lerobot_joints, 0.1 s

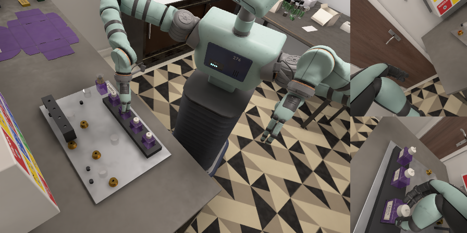R joints 87 95 -84 130 91 -55 35, 443 -271 90, -6 -18 -98, 76 63 -16, 28, tips 12 19 105, 20 59 105, 5 59 106. L joints 98 92 -45 134 127 -110 104, 413 227 311, 0 0 -100, -100 0 0, 81, tips 13 10 103, 18 -89 104, 3 -90 105. Torso joints 184. Base. Camera 905 119 784, -60 -22 -77, -49 86 14
{"right_j1.pos": 86.8, "right_j2.pos": 94.8, "right_j3.pos": -84.2, "right_j4.pos": 129.7, "right_j5.pos": 91.2, "right_j6.pos": -54.7, "right_j7.pos": 34.6, "right_grip.pos": 34, "right_thumb_x.pos": 12.1, "right_thumb_y.pos": 19.1, "right_thumb_z.pos": 104.6, "right_index_x.pos": 19.8, "right_index_y.pos": 59.2, "right_index_z.pos": 105.1, "right_middle_x.pos": 5.1, "right_middle_y.pos": 59.4, "right_middle_z.pos": 105.7, "left_j1.pos": 98.2, "left_j2.pos": 91.8, "left_j3.pos": -45.4, "left_j4.pos": 134.0, "left_j5.pos": 127.4, "left_j6.pos": -110.2, "left_j7.pos": 104.2, "left_grip.pos": 100, "left_thumb_x.pos": 12.7, "left_thumb_y.pos": 10.3, "left_thumb_z.pos": 103.3, "left_index_x.pos": 17.8, "left_index_y.pos": -89.1, "left_index_z.pos": 104.2, "left_middle_x.pos": 3.4, "left_middle_y.pos": -89.6, "left_middle_z.pos": 105.2, "t1.pos": 184.1, "forward.pos": 0.0, "left.pos": 0.0, "turn_left.pos": 0.0}

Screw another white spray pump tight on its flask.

{"right_j1.pos": 84.5, "right_j2.pos": 94.8, "right_j3.pos": -82.2, "right_j4.pos": 122.9, "right_j5.pos": 114.9, "right_j6.pos": -51.3, "right_j7.pos": -13.8, "right_grip.pos": 34, "right_thumb_x.pos": 12.2, "right_thumb_y.pos": 18.5, "right_thumb_z.pos": 104.7, "right_index_x.pos": 19.8, "right_index_y.pos": 59.6, "right_index_z.pos": 105.2, "right_middle_x.pos": 5.1, "right_middle_y.pos": 59.5, "right_middle_z.pos": 105.6, "left_j1.pos": 98.3, "left_j2.pos": 91.8, "left_j3.pos": -45.4, "left_j4.pos": 134.0, "left_j5.pos": 127.4, "left_j6.pos": -110.2, "left_j7.pos": 104.3, "left_grip.pos": 100, "left_thumb_x.pos": 12.7, "left_thumb_y.pos": 10.3, "left_thumb_z.pos": 103.3, "left_index_x.pos": 17.8, "left_index_y.pos": -89.1, "left_index_z.pos": 104.2, "left_middle_x.pos": 3.4, "left_middle_y.pos": -89.6, "left_middle_z.pos": 105.2, "t1.pos": 184.1, "forward.pos": 0.1, "left.pos": 0.1, "turn_left.pos": 0.0}
